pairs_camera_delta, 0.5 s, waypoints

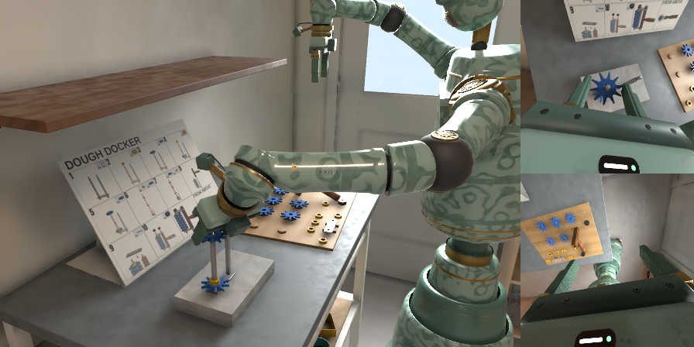R 190 -311 1337, 1 93 36, 36 -34 87, 110. L -91 112 793, -39 54 74, 79 -22 57, 55. Base. Camera 552, -1 -93 -36

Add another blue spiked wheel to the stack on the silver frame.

R: position x=+0 y=+0 z=+0 | L: position x=+1 y=+65 z=+25 grip=-8 | base forward=+0 left=+0 turn_left=+0.0
